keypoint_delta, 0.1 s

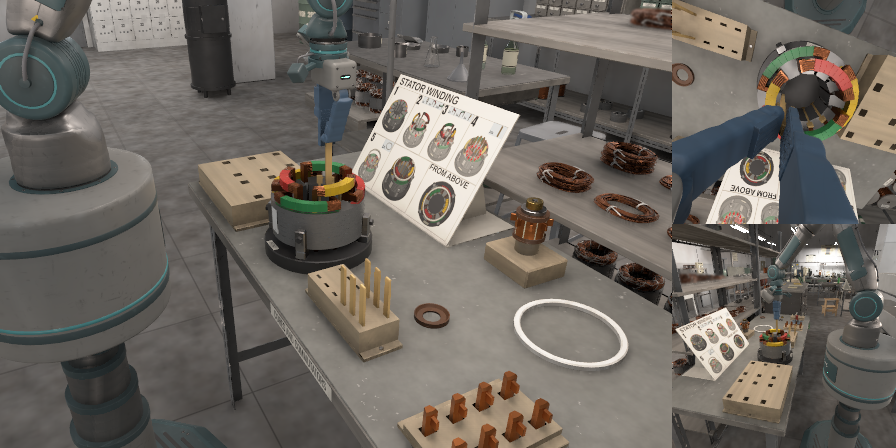R -14 318 945, -1 100 1, -48 -2 88, 3. Base. Camera 567, 0 46 89, 100 0 0

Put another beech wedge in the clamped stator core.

R500522500498500504502500497 B500500500
